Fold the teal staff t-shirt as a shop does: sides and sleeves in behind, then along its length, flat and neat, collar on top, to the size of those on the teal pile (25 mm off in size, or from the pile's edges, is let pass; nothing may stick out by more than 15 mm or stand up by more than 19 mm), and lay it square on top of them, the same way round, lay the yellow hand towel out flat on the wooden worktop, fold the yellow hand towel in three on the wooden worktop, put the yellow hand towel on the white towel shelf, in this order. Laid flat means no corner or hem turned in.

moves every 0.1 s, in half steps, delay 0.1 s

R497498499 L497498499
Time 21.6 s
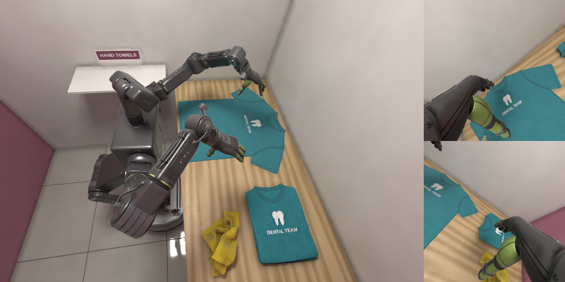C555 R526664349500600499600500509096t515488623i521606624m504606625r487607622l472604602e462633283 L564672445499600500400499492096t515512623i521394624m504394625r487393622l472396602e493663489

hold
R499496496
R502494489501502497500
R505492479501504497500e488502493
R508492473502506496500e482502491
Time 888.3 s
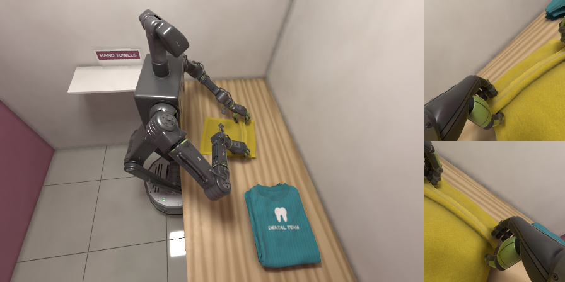C555 R561747402518598505598482503045t515517624i521576625m504577626r487577621l473579609e521687324 L567748461519598492403520515044t515483624i521423625m504423625r487423622l473422609e488703531

R490498500500500510500 L490498500502498511500
R490498500500500510500 L490498500501500509500
R490498500500500507500 L490498500500500507500
R488498501501500504500 L488498501502498506500
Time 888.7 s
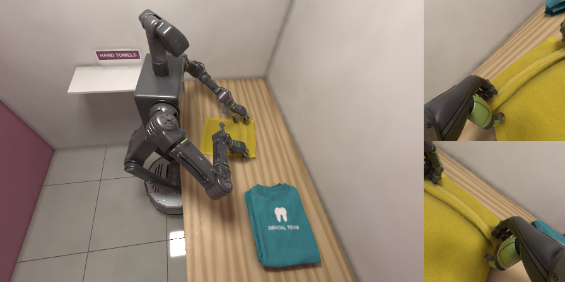C555 R559747402511599505599489503045t515517624i521576625m504577626r487577621l473579609e522685324 L565749461513599493402514514044t515483624i521423625m504423625r487423622l473422609e490702531

R487498499499500506500 L488498501502498506500
R487498499499500506500 L487498499
R490496500501500504500 L488498501501500504500
R488498501501500504500 L488498501502498506500
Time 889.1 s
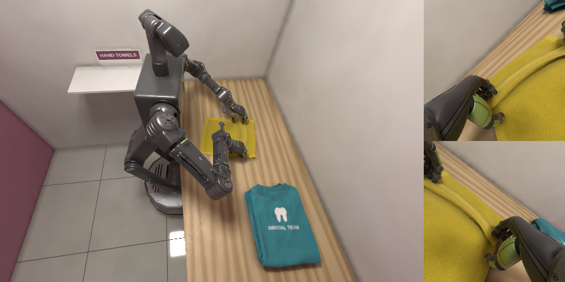C555 R556747402508600505600492503045t515517624i521576625m504577626r487577621l473579609e522685324 L563749461510599493401511514044t515483624i521423625m504423625r487423622l473422609e490702531

R491498501501500504500 L490496500502498506500
R491498501501500504500 L490496500e508492504
R493496500499500503500 L493496500499500503500e506492505
R494496499499500503500 L496498501
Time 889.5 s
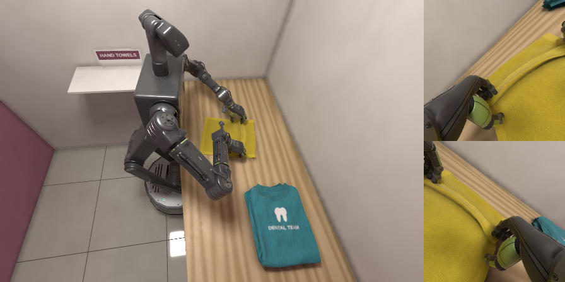C555 R554747402504600505600496503045t515517624i521576625m504577626r487577621l473579609e522685324 L561748462506600494401507513044t515483624i521423625m504423625r487423622l473422609e491701532

hold
L497498499
hold
hold
R498496501499498503500t500497500i500503500m500503500r500503500l500503500 L499494498501502504500t500503500i500497500m500497500r500497500l500497500
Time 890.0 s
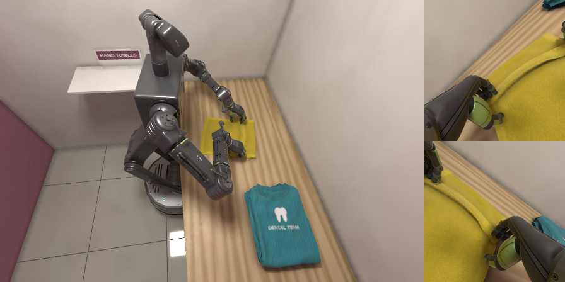C555 R554747402503600505600497503045t515517624i521576625m504577626r487577621l473579609e522684324 L561748462505600494401506513044t515483624i521423625m504423625r487423622l473422609e491701532

R501492502 L500490500502504506500
R504488502499494506500 L503486501501506509500l500497500
R505486504498492508500 L504486499502508511500
R509488506498492508500 L506488498502510511500
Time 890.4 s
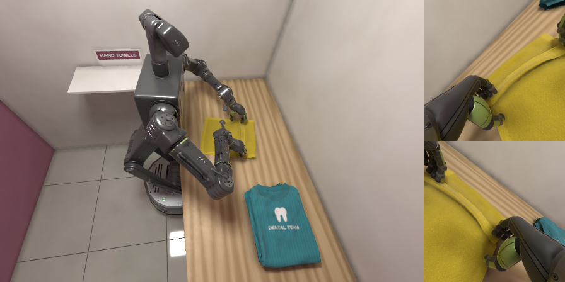C555 R555745403499600504600501507050t515514624i521579625m504580626r487579621l473582609e523682324 L561746462499600495401499517050t515485624i521421625m504421625r487420622l473418609e494699532

R511494509500492507500 L507494495501510509500
R516496513499492506500 L509496496502510506500
R519498514498492504500 L512496492503510505500
R520498515499492503500 L514496493502510503500
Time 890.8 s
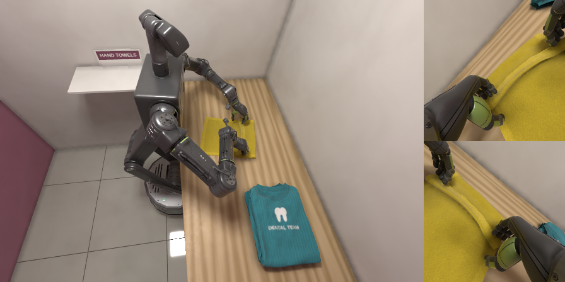C555 R558744406493600503599506513050t515514624i521579625m504580626r487579621l473582609e526680326 L563745461493600497403494525050t515485624i521421625m504420625r487420622l473418609e498697531

R521498517499492503500e517488518 L515498490502510503500
R521498517498490504500 L517498489502510503500
R520498515498490504500 L517498489502510503500
R516498513499492503500 L513498491502510503500
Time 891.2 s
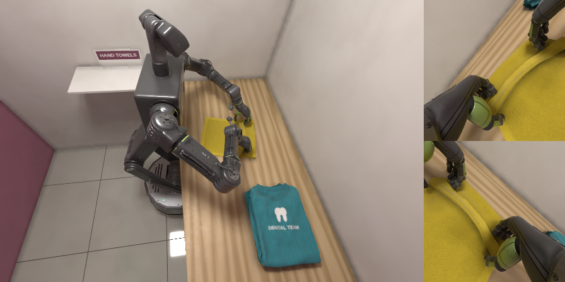C555 R564744410490599501597510521050t515514624i521579625m504580626r487579621l473582609e529678330 L568746459489599500406490533050t515485624i521421625m504420625r487420622l473418609e503697529

R512498511499492503500 L509498492502510503500
R508498509499492503500 L504500492502510503500
R503500505499494503500 L503502493501508502500
R499506503 L502506496
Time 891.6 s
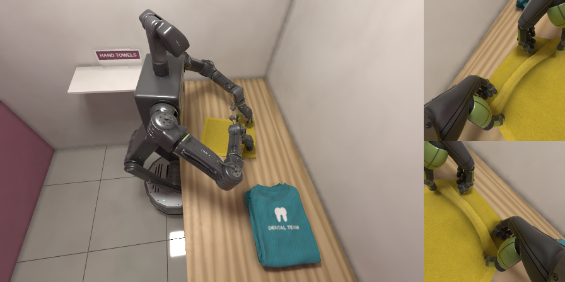C555 R566745412487599500596512526050t515514624i521579625m504580626r487579621l473582609e531677332 L569746457487599502409488539050t515485624i521421625m504420625r487420622l473418609e505696527

R498512501 L499510498
R497512499 L497512499
R497508499 L497508499500500500500
R497504499
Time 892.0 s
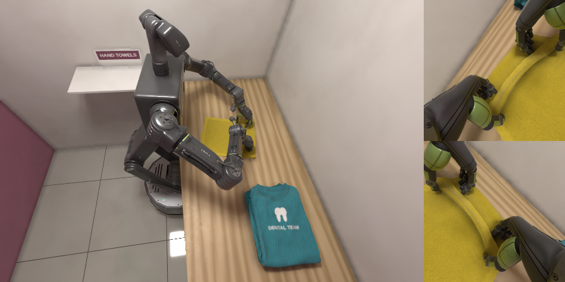C555 R566747412487599500596512525050t515514624i521579625m504580626r487579621l473582609e530678332 L569749457487599502409488539050t515485624i521421625m504420625r487420622l473418609e505697526

L499500498
hold
hold
R493498500 L493498500
R487498499 L486498500
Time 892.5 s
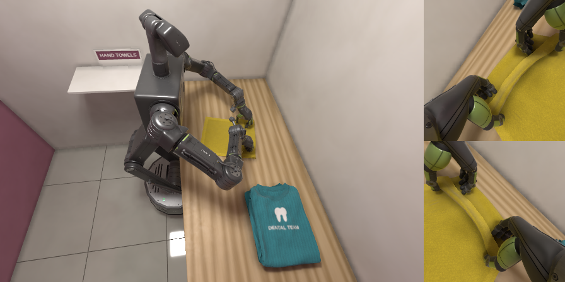C555 R565748412488599500596512525050t515514624i521579625m504580626r487579621l473582609e530679332 L569749457487599502409488539050t515485624i521421625m504421625r487420622l473418609e505697526

R483500500 L484500501
R483500500 L483500500
R486498500 L484500499
R486498500 L486498500
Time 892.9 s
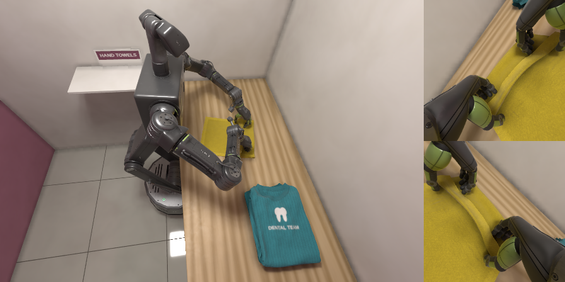C555 R562748412488599500596512525050t515514624i521579625m504580626r487579621l473582609e530680332 L566749457487599502409488539050t515485624i521420625m504420625r487420622l473418609e503698528

R486498500 L484498501
R486498500 L484498501
R483498500 L486498500
R483498500e502496499 L486498500
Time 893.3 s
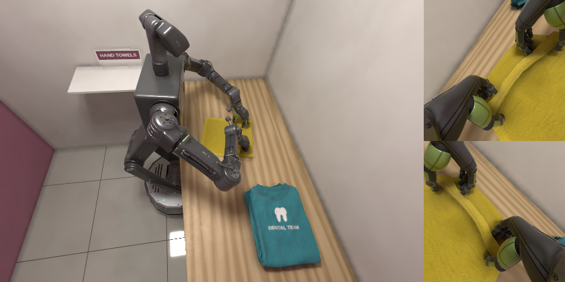C555 R559748412488599500596512526050t515514624i521579625m504580626r487579621l473582609e529680331 L563749458487599502409488539050t515485624i521420625m504420625r487420622l473418609e501698529

R486500500 L483498500
R486498500 L483498500
R483498500 L486498500
R484498499 L486498500
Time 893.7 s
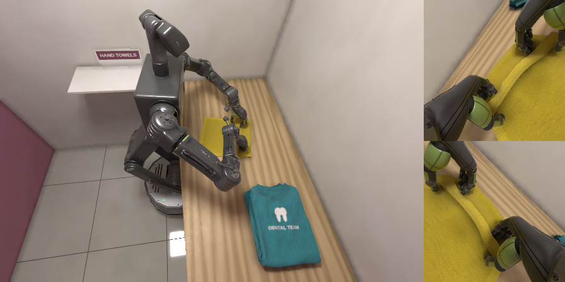C555 R556748412488599500596512525050t515514624i521579625m504580626r487579621l473582609e529680331 L560749458487599502409488539050t515485624i521420625m504420625r487420622l473418609e500698530

R486498500 L486498500
R484498501 L484500501
R484500501 L484498501
R486500500 L484498499
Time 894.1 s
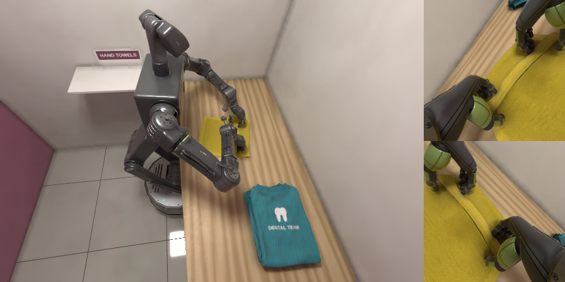C555 R553748413488599500596512525050t515514624i521579625m504580626r487579621l473582609e529681331 L557749458487599502409488539050t515485624i521420625m504420625r487420622l473418609e498698531

R484498499 L484498499
R484498499 L486498500
hold
hold
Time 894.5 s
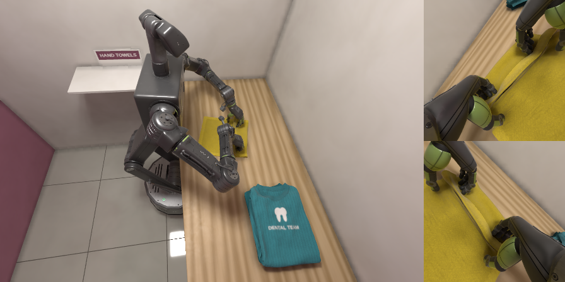C555 R551748413488599500596512525050t515514624i521579625m504580626r487579621l473582609e528682331 L554749458487599502409488539050t515485624i521420625m504420625r487420622l473418609e497698532

hold
hold
R498492501m500499499 L499494498
R500486500499502503500t500501500r500496500l500496500 L499488498501498502500t500499500r500504500l500504500
R502480499499504503500t501509500i500496500m500498500r500495500l500494500 L502480499t501491499i500504500m500502500r500505500l500505500
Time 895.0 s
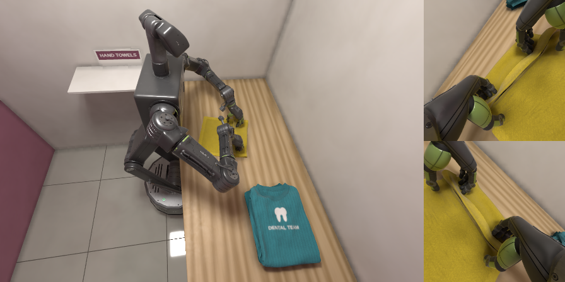C555 R551747413487599500596512525050t515514624i521579625m504579625r487579621l473582609e528681331 L554748458487599502409487539050t515485624i521420625m504420625r487420622l473418609e497697532

R505476497499504503500t500503500i500497500m500497500r500498500l500498500 L504474499501496502500t500497500i500503500m500503500r500502500l500502500
R510470493500506500500t501512499i500494500r500497500l500497500 L509468499500494500500t501488499i500506500r500503500l500503500
R515466490501510497500t500501500m500496500l500499500 L512466497499494498500t500499500m500504500
R517472486501512497500t500507499i500496500m500498500r500496500l500496500e504482495 L515472497499494498500t500493500i500504500m500502500r500504500l500504500
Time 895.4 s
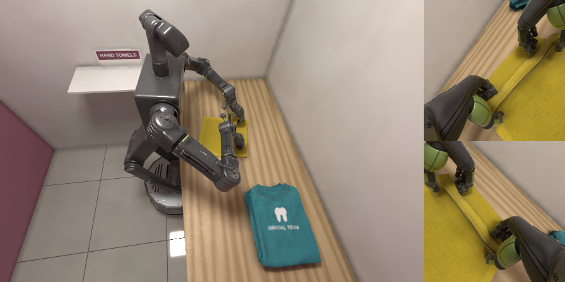C555 R553741412487599501597513520037t516523624i521574625m504576625r487575621l473576609e529679330 L556742458486599501407487535037t515476624i521426625m504424625r487425622l472423609e500696531

R520482486502512499500t501516496i500490498m500494499r500499500l500499500 L518480498499492498500t501483496i500510498m500506499r500505500l500504500
R521490485501512497500t499497500i500501500m500499500 L522488500499492498500t500498500i500502500m500501500l500504500
R523496487501512497500t499493501i500502500l500501500 L524496500499492498500t500507501i500498500m500501500r500498500l500498500
R525498488501512497500 L528498502499492498500i500494501l500497500e513498494
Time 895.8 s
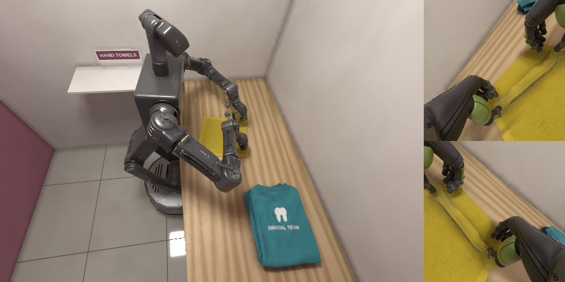C555 R557738409488599502599511512027t516529623i521570625m504572625r487573621l473575609e529677329 L561739458487599500406488530024t516468622i521431624m504427625r487430622l472427609e502696530

R525500488501510497500t500495501 L529498504498492497500e514498493
R529500485501510497500 L532500505498490497500e513500491
R529498485502510499500 L534500504499490498500
R528498488502510499500 L534498504501492497500
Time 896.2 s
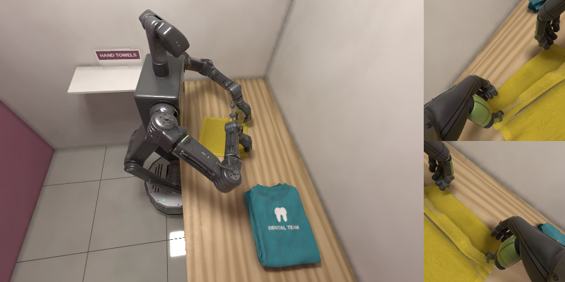C555 R564739406490599504599510504038t515520624i521573625m504574625r487573621l473575609e529677328 L568740459489599498403490524037t515479624i521427625m504427625r487426622l472424610e505696528

R525500490501508497500 L529498504501494497500
R517500493501506497500 L522498504499496498500
R511498495502504499500 L515498504
R505498497 L507498503499498498500
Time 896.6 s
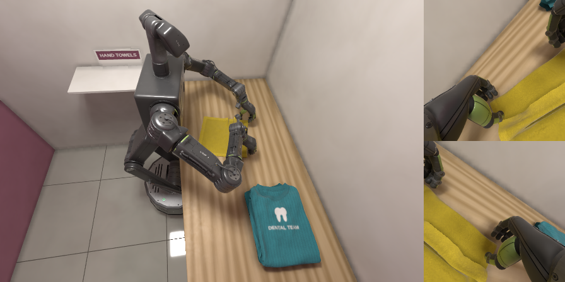C555 R569739405491599505600509499038t515520624i521573625m504574625r487573621l473575609e529677328 L574740460490599497402491520038t515479624i521427625m504427625r487426622l472424610e507696526

hold
hold
hold
R497502499499500498500 L500502500502500499500
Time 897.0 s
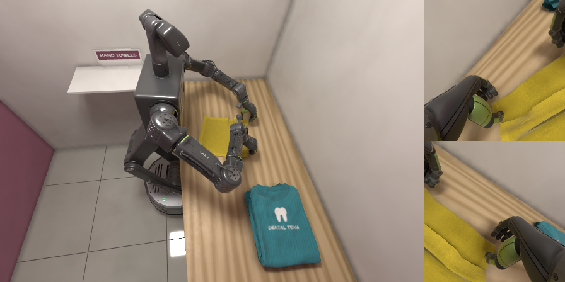C555 R570739404491599506600509498038t515520624i521573625m504574625r487573621l473575609e529677328 L575740460490599496402491519038t515479624i521427625m504427625r487426622l472424610e507696526

R497504499498500497500 L500506500501500497500
R497508499499500496500 L499508503499500496500
R496512498499500496500 L501510504501500494500
R496516498498500494500 L499514503501500494500
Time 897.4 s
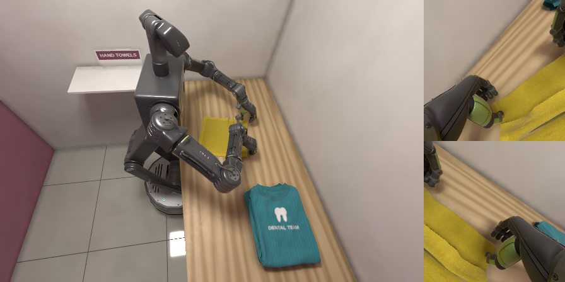C555 R569741404494600504600506498038t515520624i521573625m504574625r487573621l473575609e528678329 L576743461494600497402494519038t515479624i521427625m504427625r487426622l472424610e506697526

R496518498497500492500e499506503 L498518501500500493500
R496518498498500494500 L499518503500500493500
R499516498498500494500 L498518501501500494500
R499516498499500496500 L499516498
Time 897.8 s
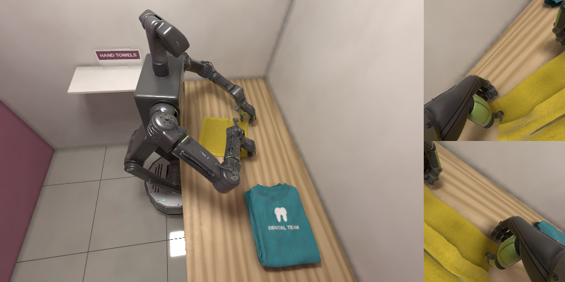C555 R569745404499600503600501498038t515520624i521573625m504574625r487573621l473575609e528680329 L576747461498600497402498519038t515479624i521427625m504427625r487426622l472424610e503699526

R497514499501500497500 L499514498501500497500
R497510499 L497510499
R497506499 L497506499499500498500
hold
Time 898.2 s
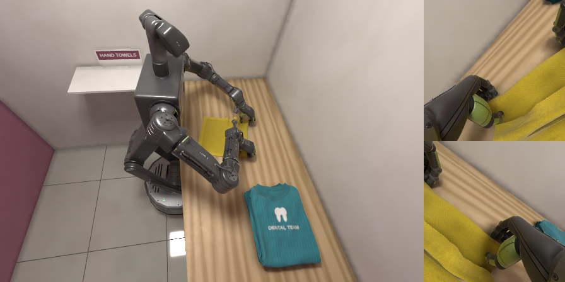C555 R569748404500600503600500498038t515520624i521573625m504574625r487573621l473575609e527682330 L576749461499600497402500519038t515479624i521427625m504427625r487426622l472424610e502700526

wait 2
R499500498
R499502498 L497502499
R497504499 L497504499
R498506501 L499506498
